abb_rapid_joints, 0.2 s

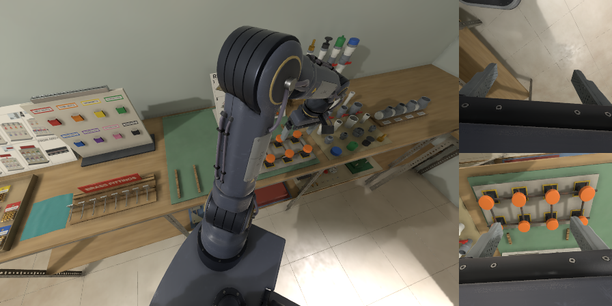R joints 85 -4 -30 101 15 62 -72, -53 -566 262, 9 -10 -99, 76 66 0, 100. L joints 14 -5 -4 113 -21 67 -11, 315 363 263, 0 0 -100, 0 100 0, 110. Torso joints 521. Base. Head -66 54. Camera 0 -67 745, 24 -53 -81, -91 -41 0
T_ROB_R: MoveAbsJ [84.8,-4.3,-30.5,101.3,15.2,61.7,-72.2], vmax, fine, tool0;
T_ROB_R: g_MoveTo 99.6;
T_ROB_L: MoveAbsJ [14.3,-4.6,-4.0,113.1,-21.1,66.5,-10.7], vmax, fine, tool0;
T_ROB_L: g_MoveTo 110.0;
Set_torso [521.3];
Set_base [0.0,0.0,0.0];
Set_head [-65.8,54.4];

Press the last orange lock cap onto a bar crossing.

Stop;
